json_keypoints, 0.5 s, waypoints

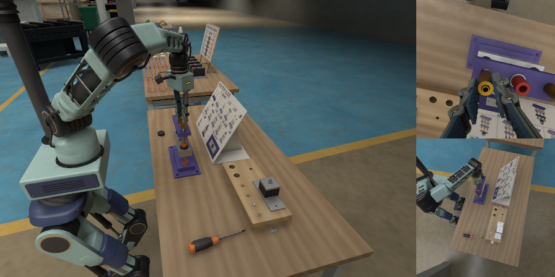R 403 111 271, 0 0 -100, -47 88 0, 22. Base. Camera 278 -740 699, 22 82 -53, 96 -26 0
{"arm": {"points": [402.6, 111.5, 390.7, 412.6, 93.0, 270.8, 393.1, 129.9, 270.7]}, "base": [0.0, 0.0, 0.000]}

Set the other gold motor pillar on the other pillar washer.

{"arm": {"points": [403.8, 112.3, 381.9, 407.7, 96.6, 261.9, 398.6, 127.4, 261.9]}, "base": [0.3, 0.1, 0.000]}
